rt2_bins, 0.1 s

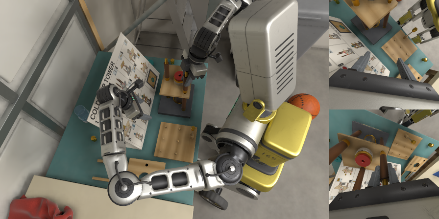R 321 -31 280, 16 22 -96, -80 61 0, 21. L 414 144 227, -25 -39 -88, -84 55 0, 76. Base. Camera 112 405 971, 28 -36 -89, -85 -53 -5

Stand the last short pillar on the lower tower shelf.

0 128 128 126 128 128 128 254 128 128 128 128 128 128 79 128 128 128
